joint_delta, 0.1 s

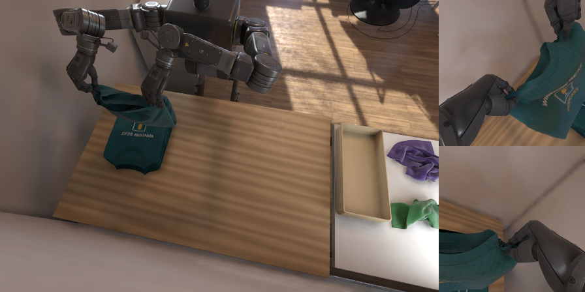R joints 108 60 -71 117 -112 104 -112, 451 -292 408, 13 -4 -99, 93 -34 14, 0, tips 15 41 125, 21 53 126, 1 50 126, -13 47 121, -28 49 109. L joints 110 16 -75 105 71 -89 69, 433 -56 402, 13 -5 -99, -93 34 -13, 0, tips 22 -51 121, 22 -66 127, 4 -44 125, -12 -56 122, -32 -65 113. Torso joints 315. Base. Camera 840 287 1070, -39 -11 -92, -24 97 -1

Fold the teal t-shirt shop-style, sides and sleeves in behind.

R504470498498498511519500t505538479i497475488m503489494r500500500l500501500 L500534503521505505488500t495495497i499514496m500502498r500500500l500500500 T498 B500500500
